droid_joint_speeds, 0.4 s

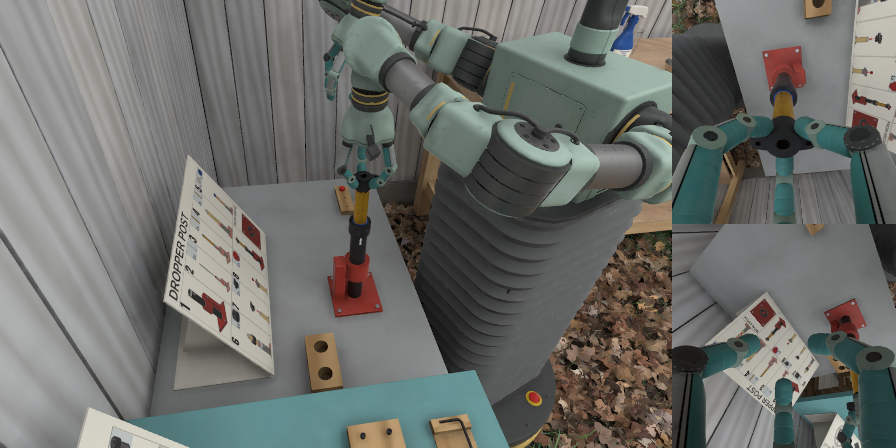R joints 113 63 -70 134 -127 143 102, 355 -303 410, 29 -8 -95, -9 99 -10, 50, tips 0 -33 146, 29 16 146, -29 16 146. L joints 102 0 -80 90 -119 122 52, 420 -91 337, -2 -2 -100, 100 4 -2, 28, tips 0 20 146, 17 -10 146, -22 -12 146. Torso joints 338. Base. Camera 797 452 799, -38 -65 -66, -87 49 3

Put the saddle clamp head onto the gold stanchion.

[0.01, 0.00, 0.00, -0.01, 0.00, 0.00, -0.01, 0.65, 0.000, 0.000, 0.000, 0.000, 0.000, 0.000, 0.000, 0.000, 0.000, 0.17, -0.04, -0.22, -0.09, 0.31, -0.23, -2.08, 0.92, 0.000, -0.004, -0.002, -0.003, 0.001, -0.002, 0.003, 0.002, -0.003, -0.002, 0.000, 0.000, 0.000]
